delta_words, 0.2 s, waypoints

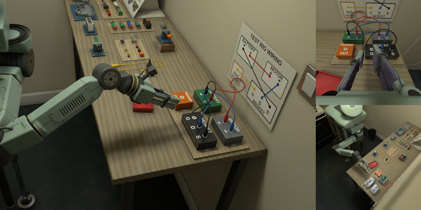R 108 684 854, 84 49 25, 30 -2 -95, 22. Base. Camera 811, 6 64 77, 100 -9 0

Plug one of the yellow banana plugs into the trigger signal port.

R left 29 up 5 away 47 tipnear 3 ccw 1 tipleft 9 B500500500
